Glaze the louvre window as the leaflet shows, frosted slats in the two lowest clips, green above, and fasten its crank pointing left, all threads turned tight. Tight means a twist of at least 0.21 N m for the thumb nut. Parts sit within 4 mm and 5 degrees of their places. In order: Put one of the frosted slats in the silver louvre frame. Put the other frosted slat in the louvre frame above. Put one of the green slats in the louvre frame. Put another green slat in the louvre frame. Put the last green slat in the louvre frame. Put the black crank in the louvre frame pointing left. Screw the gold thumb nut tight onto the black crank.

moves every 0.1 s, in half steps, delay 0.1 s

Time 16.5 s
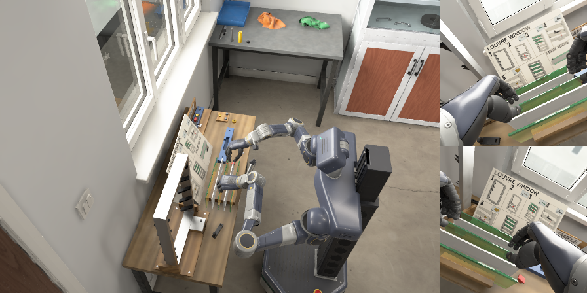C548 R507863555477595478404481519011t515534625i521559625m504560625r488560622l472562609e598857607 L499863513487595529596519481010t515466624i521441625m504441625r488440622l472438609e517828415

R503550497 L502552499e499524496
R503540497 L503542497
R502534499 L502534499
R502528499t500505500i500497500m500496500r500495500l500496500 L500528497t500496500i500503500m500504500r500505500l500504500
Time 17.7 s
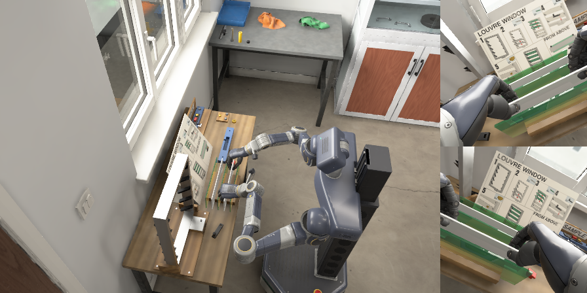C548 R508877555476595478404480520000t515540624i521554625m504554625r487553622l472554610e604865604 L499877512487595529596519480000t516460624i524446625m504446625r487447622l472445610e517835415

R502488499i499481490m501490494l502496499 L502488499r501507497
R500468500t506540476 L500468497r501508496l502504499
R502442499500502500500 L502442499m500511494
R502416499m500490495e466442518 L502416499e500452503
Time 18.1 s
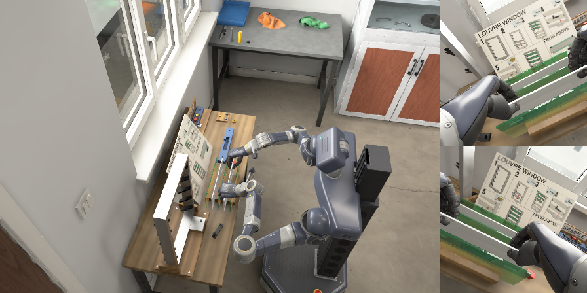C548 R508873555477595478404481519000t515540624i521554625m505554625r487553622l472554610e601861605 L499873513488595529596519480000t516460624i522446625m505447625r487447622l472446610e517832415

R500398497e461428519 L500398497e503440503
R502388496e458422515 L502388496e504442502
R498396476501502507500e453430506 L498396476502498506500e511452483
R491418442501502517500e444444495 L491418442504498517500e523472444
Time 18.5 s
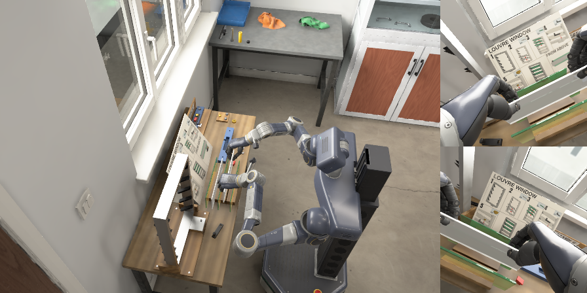C548 R507850554476595479404480519000t515540624i521554624m504554625r487553622l472554610e592845609 L499850512487595529596520480000t516460624i522446625m505447625r486447622l472446610e519819413

R485450411504502526500e433462483 L483450412506498526500e536500407
R479482392506502532500e423482471 L479484392507498530500e552532385
R477502386507502533500e413494459 L478504385507498533500e572552374
R477510386506502535500e406500448 L477510386508498535500e590566377
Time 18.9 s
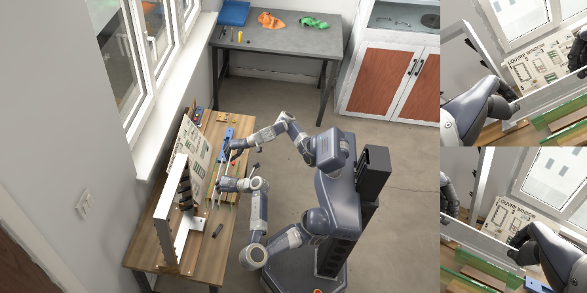C548 R502842534458589482410460518000t515540624i521554624m504554625r487553622l472554610e575839603 L494842492468589533590540481000t516460624i522446625m505447625r486447622l472446610e530824389

R480510386504502536500e402500431 L477510386508498535500e613580386
R480510386504502536500e402502418 L480512386507498533500e632590402
R477510386505502537500e407506406 L478512385507498533500e648596422
R477512386507502536500e417510395 L477514386508498535500e655596450
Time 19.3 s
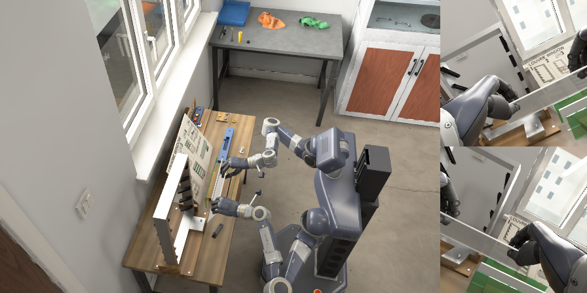C548 R496844509436575487423437515000t515540624i521554624m504554625r487553622l472554610e554840586 L487844467446575537576563484000t516460624i522446625m505447625r486447622l472446610e559843367

R475514390506502535500t505540476i498482491r502492496l502496498e428512390 L474516389508498535500e647590478
R472518393504502536500e444514390 L471518391509500532500e628584502
R460528403503502531500e460518400 L460526403507500530500e586582521
R444542422502500527500r501493497e476524418 L443540423508498528500t505460476m500510495r502508496l502504498
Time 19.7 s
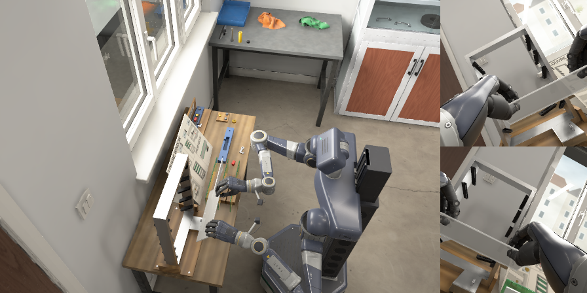C548 R488848484418557491442419511000t516540624i524554624m504553625r488553622l473554609e541842562 L479848442429557541558581487000t516460624i522447625m505447625r486447622l472446610e587860365

R439550452501500520500e489526447 L439550452506498519500
R446544483501500510500e498524473 L447544484
R466526500500500506500e501514492 L467526502503500503500
R488508505e500504497 L490508506
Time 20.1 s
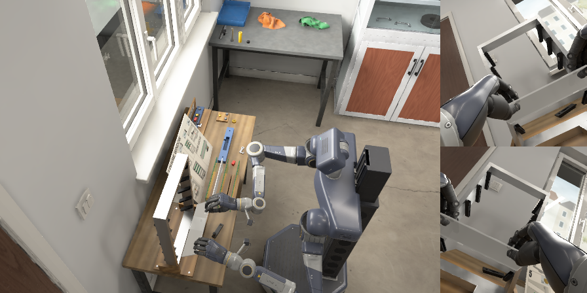C548 R475858475412547492452413509000t516540624i524554624m504553625r488553622l473554609e539846555 L466858433423548542548587489000t515460624i522447625m504447625r487448622l472447609e584872371

hold
hold
hold
R492504506496500498500 L495500510500498497500
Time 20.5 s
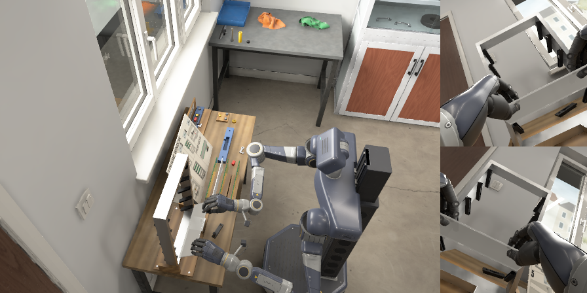C548 R474858475412546492453412509000t516540624i524553624m504553625r488553622l473554609e539846555 L465859433423547543548587489000t515460624i522447625m504447625r487448622l472447609e584872371

R483512511495500497500 L488506513499496496500
R482514513 L483510514
R481516508 L482512510
R475520508i495481490 L477518509
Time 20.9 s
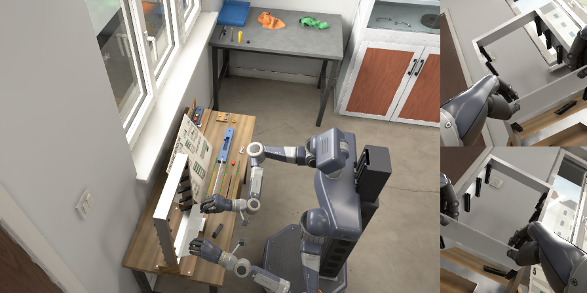C548 R471861477413548491451413510000t516540624i524553624m504553625r488553622l473554609e540848556 L462861435423549541549586489000t515460624i522447625m504447625r487448622l472447609e580874373

R468524509497500500500 L469524510
R462530511e499508490 L463528513
R459534511e499506490 L461532512
R461532510 L462532511
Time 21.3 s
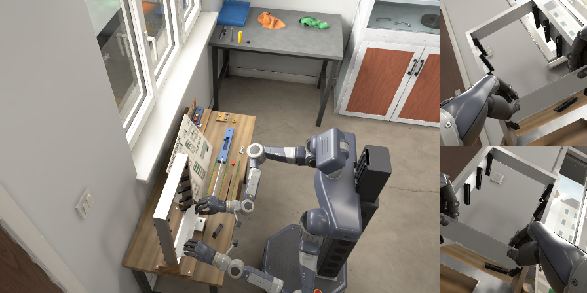C548 R462868479413548490451413510000t516540624i522554624m504553625r488553622l472554609e540850555 L454868436423549541550586489000t515460624i522447625m504447625r487448622l472447609e573878378

R468528509 L467526510
R484514506 L482512507
hold
Ri498481491l503496498 L504496502
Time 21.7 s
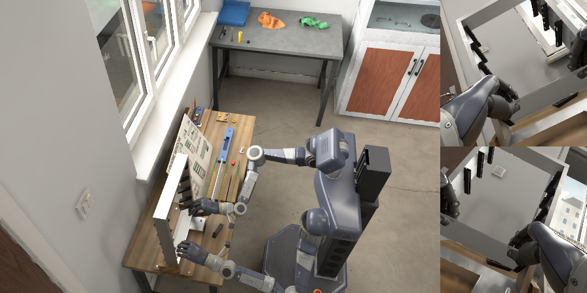C548 R456873480413548490451413510000t516540624i522554624m504553625r488553622l472554609e540852554 L448873438423549541550586489000t515460624i522447625m504447625r487448622l472447609e570880381

hold
R501498502t503532484i499486493m500493496r500494497l502497499 L501498502500500500500t503469484i497515493m500507497r502507497l502502499
Rt501511496i502494498m500498499r500498499l501499500 Lt501489496i499505498m500502499r501502499l501501500
Rt501499500i503501500m500501500r500501500l500501500 L501496502t500501500i501499500m500499500r500499500l500499500
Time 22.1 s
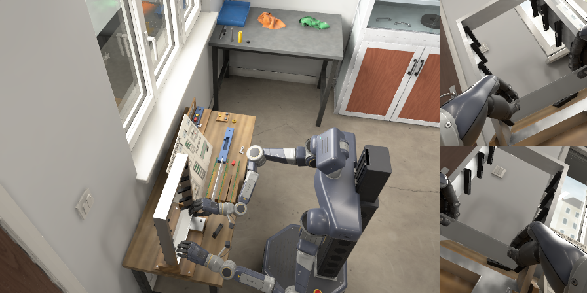C548 R456873480413548490451414510000t515540624i520554624m504554625r487553622l472554609e540852554 L448873438424550542549586488000t515460624i520446625m504447625r488447622l473446609e569880381

Rt501498500i501502500m501502500r500502500l500502500 Lt501502500i503498500m500498500r499498500l500498500
R501498502t500498500i501503500m500503500r500503500l501503500 Lt500502500i501497500m500497500r499497500l500496500
R501498502500502500500t500498500i501503500m500503500r501503500l500504500 Lt500502500i501497500m500497500r500496500l500496500
Ri501502500 Li500498500r500497500
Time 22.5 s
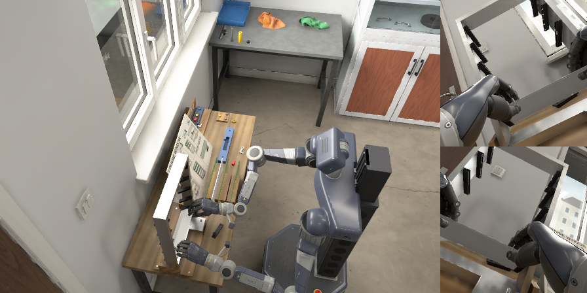C548 R456873480413548490451413511006t515536625i522557625m504556625r488556622l473557609e540852553 L448873438424549541550586489006t515465625i522444625m504444625r487445622l472443609e569880381

Ri500499500l500501500
R504496502i500499500r500501500 L504496499i500501500
R521482498 L521482498
R542464494t500499500i500501500m500501500r500503500l500504500 L540464495i499500500m500499500r500497500l500497500
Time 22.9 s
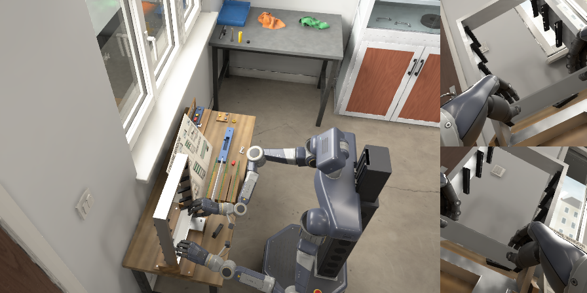C548 R457873480413548491451414511008t515535625i522557625m504558625r488558622l473559609e540852554 L449873438423549541550586489008t515465624i523443625m504442625r487442622l472442609e571880380

R564444493e497478515 L563444491i499499500m500498500l500496500
R581432497500500497500i499502501m500501500r499502500l500503500e497470518 L580432498500502497500i499498501
R581430528498502486500e506470545 L580430527500502487500t500501500
R570438564495502475500e518468574 L570440564498502476500r501500500
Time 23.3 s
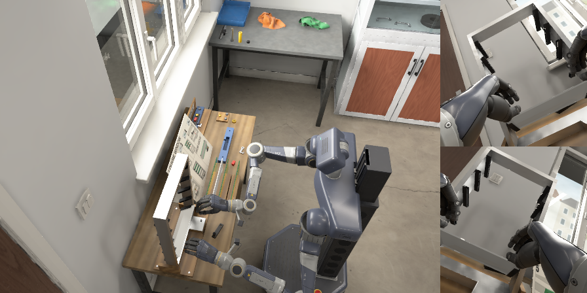C548 R472860479414550491449415511010t515534625i522559625m504559625r488560622l473562609e541846560 L463860437425551542551585489010t515465624i522441625m504441625r487440622l472438609e580870371

R547458596494500468500e536468601 L549460598493500467500
R529476617493500461500e554472614 L529474617490500461500
R518484626494500458500e570470614 L518482624492500460500e355404521
R517486625494500458500e579468606 L517488622492500460500e351406550
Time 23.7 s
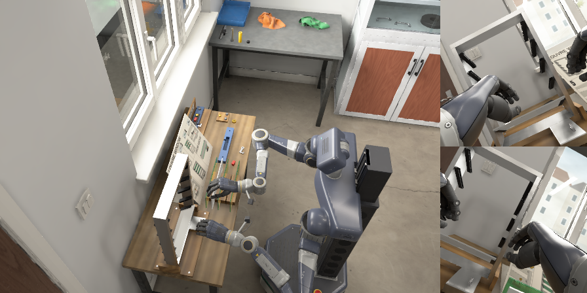C548 R482853501430570488429432516010t515534625i521559626m504559625r487560622l473562609e552839584 L473853459441571539572568485011t515466624i521441626m504441625r488440622l472438609e557851370

R517488622492500460500e587468594 L517490622492500460500e357412579
R518494621492500460500e593470582 L515494623492498462500e370422600
R518506621492500462500e594480567 L517504622492498465500e390440614
R517518619493500467500e591492554 L518516621493500467500e412464619
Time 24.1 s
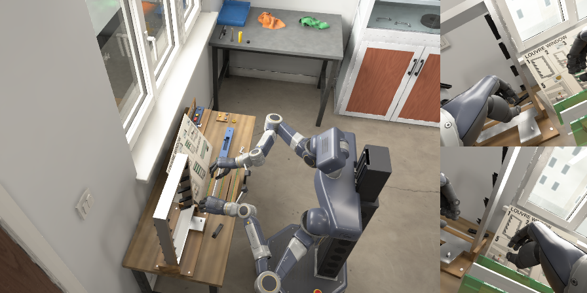C548 R486852528454587484412457519010t515534625i521559626m504559625r487560622l473562609e573833602 L477852486465587534589543482011t515466624i521441626m504441625r488440622l472438609e529834390

R517532616494500471500e585504541 L517532616494500471500e432482615
R518544608495500475500e576514530 L518544608496500477500e451496609
R516544584497500481500e555518519 L517544585497500484500e469506587
R512534558500500487500e535516510 L512534558498500488500e482510560
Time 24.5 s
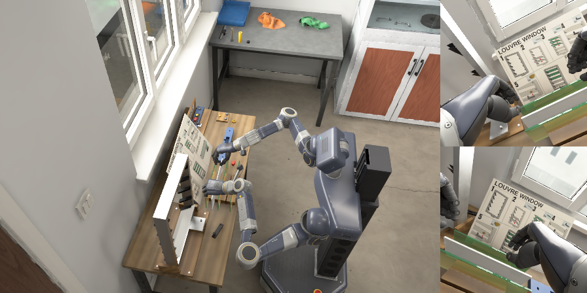C548 R491860553473594479405477521010t515534625i521559626m504559625r487560622l473562609e590836609 L482860511484594530595523481011t515466624i521441626m504441625r488440622l472438609e517832414

R508518528e517508504 L505518527
R502506506 L502504506
hold
hold
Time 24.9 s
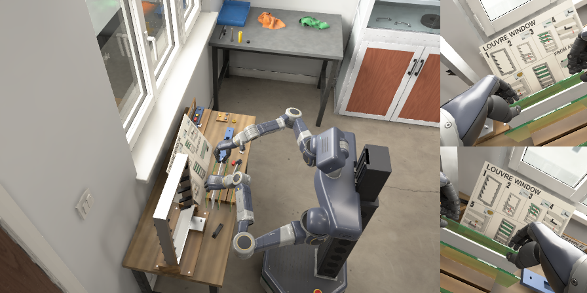C548 R492864558477595479404481520010t515534625i521559626m504559625r487560622l473562609e592837610 L483864516487595529596519481011t515466624i521441626m504441625r488440622l472438609e516833418

R503518497500500500500 L502520496
R502538496 L502540496
R500542494 L502542496
R502536496498498501500 L500536497501502502500e503518495
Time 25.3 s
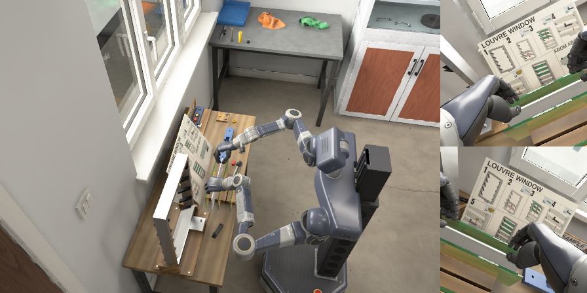C548 R492870558477595479404481520010t515534625i521559626m504559625r487560622l473562609e592841609 L483870516487595529596519481011t515466624i521441626m504441625r488440622l472438609e517837417

R503530497 L500532497
R502526499t500505500i500495500m500496500r500495499l500495500 L503526497t500495500i500505500m500504500r500505500l500505500
R502516499t500506500i500494500r500494499l500494500e499504498 L502516499i500506500m500505500r500506500l500506500
R500506500t500506500i500494500m500495501r500494500l500494500 Lt500495500i499507499m500505500r500506500l500506500
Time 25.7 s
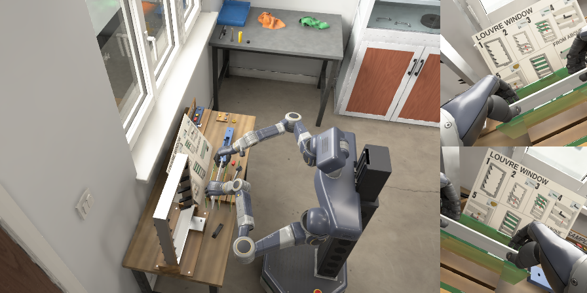C548 R492877558477595478404481520006t515536625i521557626m504557625r487558622l472560610e594845609 L484876516487595530596520480006t515464624i522443626m504443625r488442622l472440610e517840416

Rt500501499i500498499m500495500r500495500l500494500 Lt499500500i499503499m500505500r500506499l501506500
Rt500503499i500497499m500499500r500494500l500494500 L502500499t500492497i499506498m500502499r500506500l501506500
R502500499t501520493i499490496m500497497 Lt502476490i499513495m500505497
Rt504535484i498483493m501494496r501496498l501498499 Lt505461479i499520490m501507495r501505498l501503499
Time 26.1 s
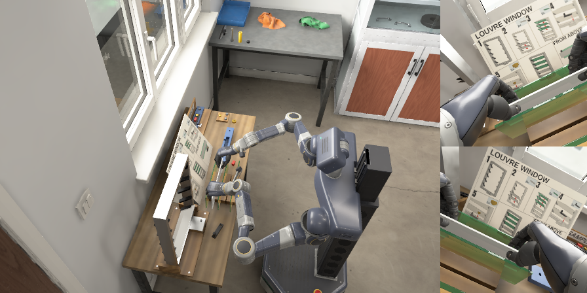C548 R492877558476595478404481520003t515537625i521554626m504554626r487552622l472553610e594845609 L483877516487595530596520480002t515463625i521447626m504447625r487448623l472447610e517840416

R502496499t506545474i498477489m501490494r501493497l502496499 L502496499t506458476i498522489m501509495r501507496l501504499
R502480499t506543475l502496498 L502480499r501508496
R502456499500502500500 L500456497i499522489r501507497
R502430499i499477488 L503430497l501505498e495456504
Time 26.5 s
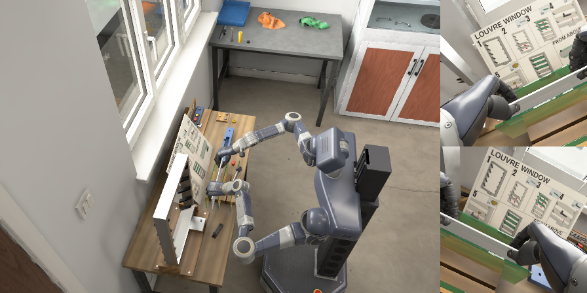C548 R492874558477595478404481519000t515539625i520553626m504553625r486552622l472553610e593842609 L483874516487595529596519479000t516461624i522447625m505447624r487448622l472447610e517839416

R502410499m500491495r502492496e486446502 L503410497l501504498
R502394499e486434502 L500394497
R502388493501502502500e482436497 L501388492500498503500e498472507
R503398466502502509500e475446492 L502398465502498509500e509460482
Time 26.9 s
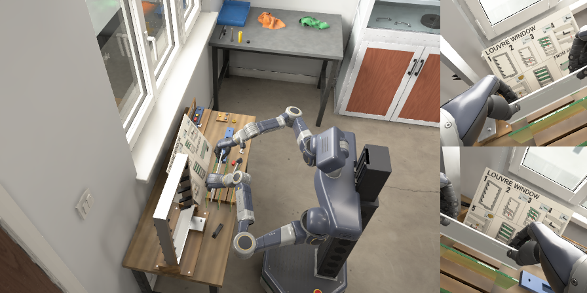C548 R492854558477595478404481519000t516539625i521553626m503553624r487552622l472553609e590829610 L483854516487595530596520479000t516461624i521448625m505447624r487448622l472448610e516828418

R501416436503502519500e467454486 L500416435504496517500e521458441
R501446408505502527500i498479489l501497499e456468482 L502446407506498526500e536490409
R501472389506502532500e441480474 L501474389507498530500e549522391
R501486384507502533500e426488465 L498486383506498532500r501508496l502504499e565540385
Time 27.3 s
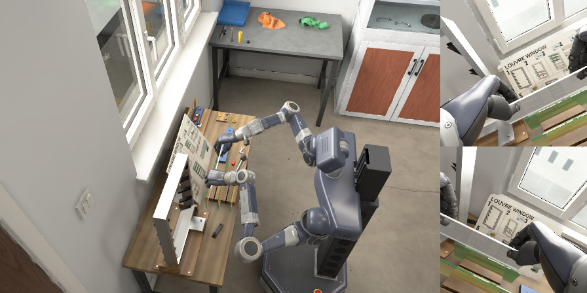C548 R491838542462591481408466518000t515539625i521553625m503553624r487552622l472553609e581822606 L483838500472590533591535480000t516461624i521448625m505447624r487448622l472448610e524825398

R500490385507502533500e415488452 L498488383507498533500e579552389
R500490385506502535500e405490437 L500490385507498533500e591562394
R500490385506502535500e402494421 L500492385507498533500e610572407
R500490385506502535500e403496407 L498492383507498533500e624578421
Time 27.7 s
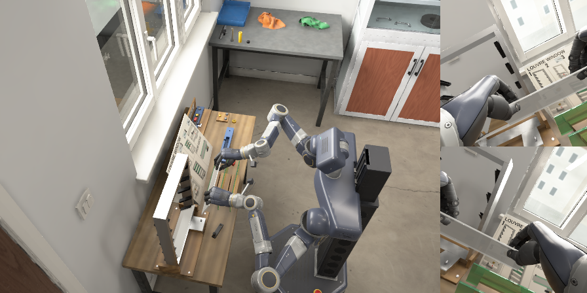C548 R490836516440579486420442515000t515539625i520553625m503553624r487552622l472553610e561820593 L481836475451579537579558482000t515461624i521448625m505448624r487448622l472448610e545838374

R498492386504502533500e408498394 L498492383507498533500e634580439
R497492388504502533500e419500385 L497494385507498533500e638574459
R494496390506502535500e432506379 L492496389509498532500e629560480
R474504399504502533500t505542475m501492496r502492496l502497499e447516388 L473504397509498532500
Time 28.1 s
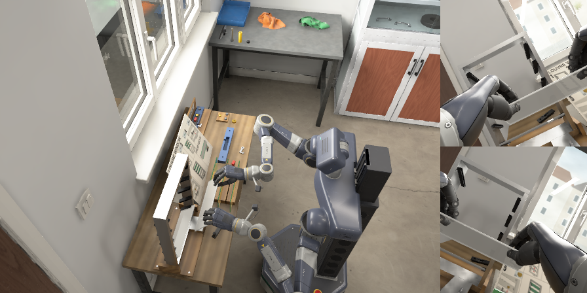C548 R487834491422562489437423512000t515539625i520553625m503553624r487552622l472553610e543819568 L479834449432561541562577486000t515461624i521448625m505448624r487449622l472448610e575853364

R456514414503502529500e463522403 L455512412506498529500t505459476i498521490m500507497r502508496
R447520450501502520500e480522439 L447518450504498517500
R451518486501500510500e493516480 L453518485504500507500
R473508505 L474510504503500503500
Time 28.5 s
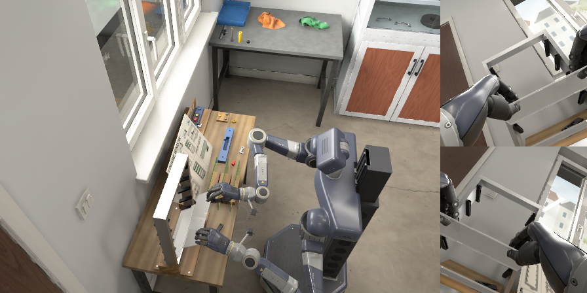C548 R477837475413548492452413509000t515539625i520553625m503553625r487552622l472553610e538823555 L468837433423548543548587489000t515461624i522448626m505447625r488448622l472448610e579858365

R494500505
hold
hold
hold
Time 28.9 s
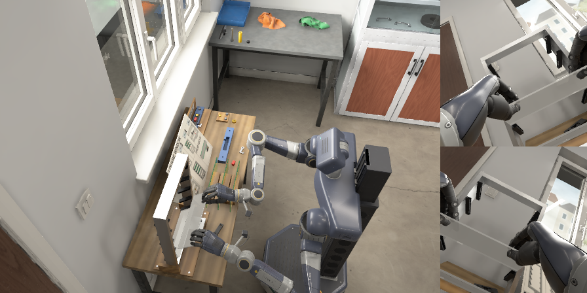C548 R475838475412547491452413509000t515539625i520553625m503553625r487552622l472553610e538824555 L466838433423547543547587489000t516461624i522448626m505447625r488448622l472448610e579859365

hold
R503498503 L503496503
R502496506 L502494506
hold
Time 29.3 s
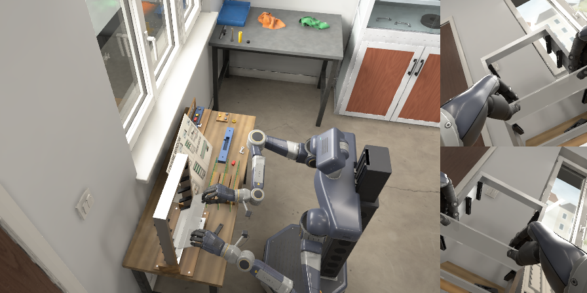C548 R475838476412548491452413509000t515539625i520553625m503553625r487552622l472553610e538824555 L466838434423547543547587489000t516461624i522448626m505448625r488448622l472448610e578859365

hold
L504498502i497520490l503505498
R504498502
R501500502 L501500502
R490508503497502500500 L493506504502498499500
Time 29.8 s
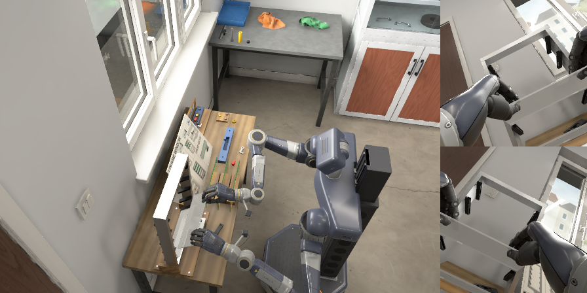C548 R475838476412548491452413509000t515539625i520553625m503553625r487552622l472553610e538824556 L466838434423547543547587489000t516461624i522448626m505448625r488449622l473448610e578860365

R483514504497502497500 L484512506500498497500
R481516506 L481516506500498497500
R480516507t504542475m501493496r501491495 L480516507
R475522508e499508498 L475522508
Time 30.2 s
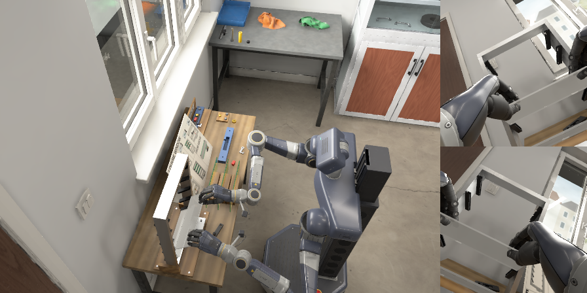C548 R470842477413549491450414509000t515539625i520553625m504553625r487552622l472553610e538826556 L461842435424549542549586489000t516461624i522448626m505448625r488449622l473448610e574861367

R468526509 L468526509
R462532508 L462532508
R461534510 L461534510
R464532510 L464532510
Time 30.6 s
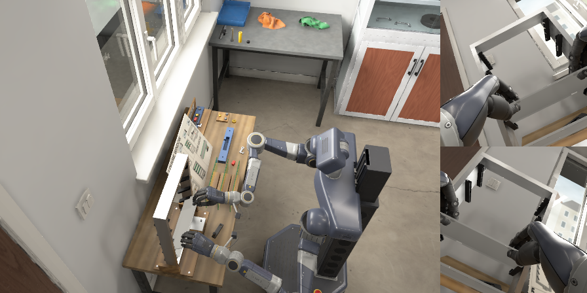C548 R461850479413549491450414509000t515539625i520553625m504553625r486552622l472553610e538830555 L453849437424549542549586489000t516461624i522448626m505448625r488449622l473448610e568866371

R472524508e499512493 L472524508
R485512504 L487512503i497520490r501509495
L498502501
hold
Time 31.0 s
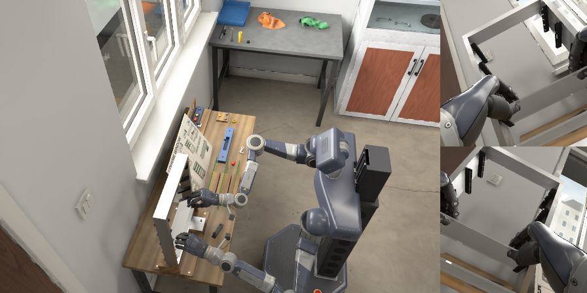C548 R457853480413549491450414509000t515539625i520553625m504553625r486552622l472553610e537832555 L448853438424549542549587489000t515461624i521448626m505448625r487449622l472448610e565868373

hold
Rt502529486i499486494m500495498r502494497l501497499 Lt503472487i499514494m500504498r502506497l501503499
Rt500507498i500497499m500499500r501498499l500499500 L503498500t501493498i500503499m500501500r501502499l500501500
Rt500499500i500501500m500501500r500501500l500501500 Lt500501500i500499500m500499500r500499500l500499500
Rt500498500i501502500m500502500r499502500l500503500 Lt500502500i501498500m500498500r499498500l500498500
Rt500497499i500503499m500504499r499504500l500502500 Lt500503500i500497500m500497500r500497500l501497500
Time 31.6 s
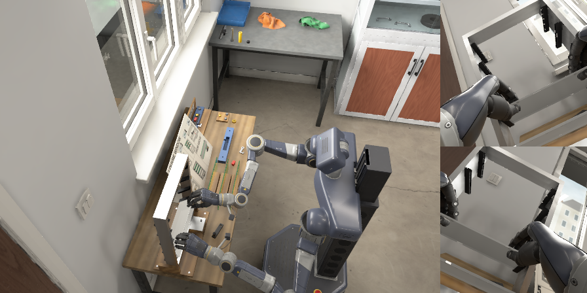C548 R457853480413549491451414510004t515537625i520555626m504555625r486554622l472555610e537832554 L448853438424549542549587489004t515464625i520445626m505446625r487447622l472446610e565868374

Rt500495499i500505500m500505500r500507500l500508500 Lt500504500i500495500m500496500r500496499l501495500
Rl501506499 Lt500502500i500495499m500496500r501493499l501491499
Rt500498500m500502501r501503500l501505499 Lm499497500r500495500l500493499
Rt500501500 Li501499500l499496499
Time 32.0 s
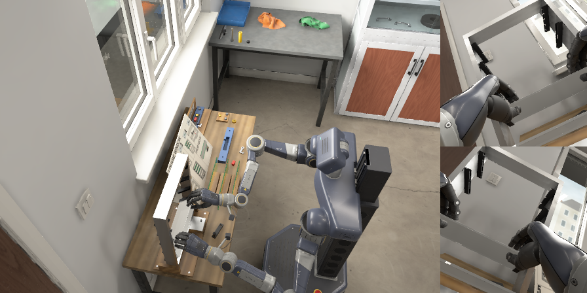C548 R457853480413549491451414510013t515532624i520560626m504560625r486561622l472561609e537832554 L448853438423548542549587490011t515467625i520440625m505441625r487440622l473438609e565869374

Ll499500500
R507494499i501500500 L507494499r501500500
R523482496 L523480496
R543464495 L542462494
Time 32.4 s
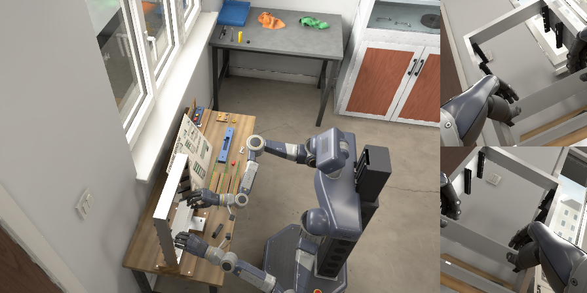C548 R459852479413549491451414510011t515534624i521560626m504560625r487560622l473562609e537831554 L450851437423548542549587490011t515466625i521440626m504441625r488439622l472438609e567868373

R564444493499500498500 L564444493
R578436497499500496500e505460512 L580436498499500496500
R588440520497500487500e513450534 L588442520498500486500
R585456548495500478500e522460557 L585458548496500477500
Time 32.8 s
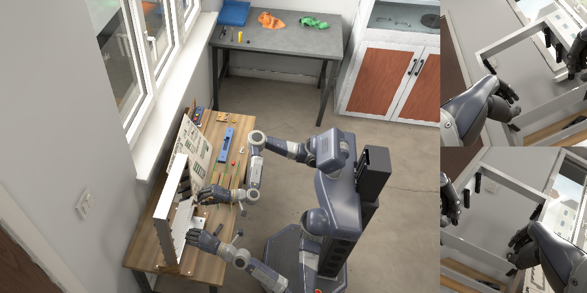C548 R475839479416553490446416511011t515534624i521560626m504560625r487560622l473562609e539823559 L467839437426552542553584490011t515466625i521440626m504441625r488439622l472438609e576860366

R571482578495500470500e534478584 L573482580493500470500e468448487
R557504598494500465500e548488601 L557502598492500465500e428446501
R549514608493500464500e562496607 L548512606493500464500e398444516
R546516607492500462500e575500607 L545516606493500464500e382438531
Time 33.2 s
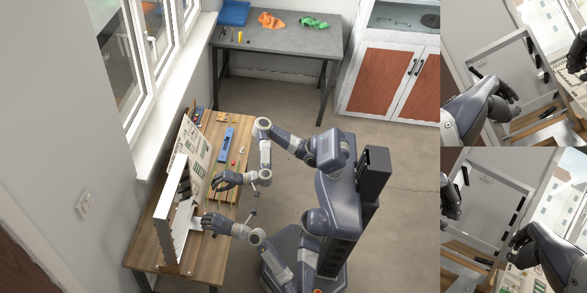C548 R489839499431571488428432515011t515534624i521560626m504560625r487560622l473562609e550820580 L481839457441571539572567485011t515466625i521440626m504441625r488439622l472438609e562849367

R548518606493500464500e588504601 L547518605493500464500e378432551
R548520606493500464500e599510595 L547522605493500464500e378432569
R545526606494502465500e605514581 L545526603493500467500e391438587
R545532603494502468500e610524572 L544532602491500468500e398450597
